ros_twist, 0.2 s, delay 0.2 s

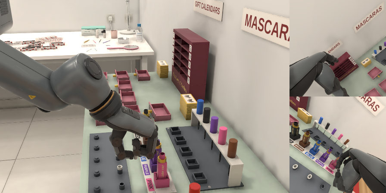R 490 -396 79, 0 0 -100, 100 3 0, 1, tips 17 32 107, 25 55 109, 6 44 69, -13 41 62. L 543 113 392, 0 0 -100, -100 0 0, 96, tips 17 13 122, 29 -106 123, 6 -107 125, -18 -107 121. Base. Camera 442 -925 448, 11 91 -39, 99 -12 0

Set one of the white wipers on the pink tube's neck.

right_twist: {linear: {x: 0.093, y: 0.006, z: -0.027}, angular: {x: 0.00, y: 0.00, z: 0.00}}
right_gripper: {position: 0.000}
right_thumb: {thumb_x: 0.000, thumb_y: 0.000, thumb_z: 0.000}
right_index: {index_x: 0.000, index_y: 0.000, index_z: 0.000}
right_middle: {middle_x: 0.000, middle_y: 0.000, middle_z: 0.000}
right_ring: {ring_x: 0.000, ring_y: 0.000, ring_z: 0.000}
left_twist: {linear: {x: 0.000, y: 0.000, z: 0.000}, angular: {x: 0.00, y: 0.00, z: 0.00}}
left_gripper: {position: 0.096}
left_thumb: {thumb_x: 0.000, thumb_y: 0.000, thumb_z: 0.000}
left_index: {index_x: 0.000, index_y: 0.000, index_z: 0.000}
left_middle: {middle_x: 0.000, middle_y: 0.000, middle_z: 0.000}
left_ring: {ring_x: 0.000, ring_y: 0.000, ring_z: 0.000}
cmd_vel: {linear: {x: 0.000, y: 0.000}, angular: {z: 0.00}}
